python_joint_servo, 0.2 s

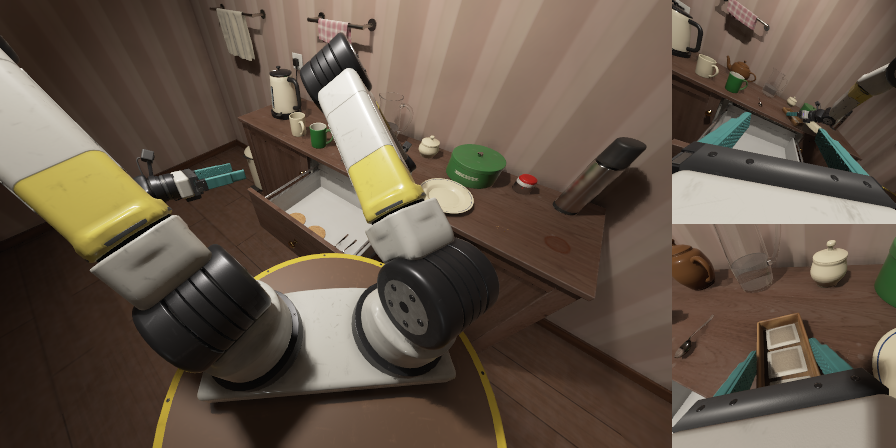R joints -27 65 -52 116 163 41 50, 721 -299 831, 76 -23 -61, -29 -96 0, 85. L joints 45 33 -3 124 73 82 35, 510 246 1010, 56 -82 -14, -76 -57 31, 110. Camera -57 -4 1400, 66 -5 -75, -7 -100 0
right.servo_j([-0.473, 1.128, -0.906, 2.022, 2.846, 0.717, 0.879])
right.gripper.move(0.085)
left.servo_j([0.782, 0.576, -0.058, 2.167, 1.283, 1.428, 0.614])
left.gripper.move(0.110)

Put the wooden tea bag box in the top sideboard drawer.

right.servo_j([-0.487, 1.065, -0.920, 2.039, 2.805, 0.684, 0.878])
right.gripper.move(0.073)
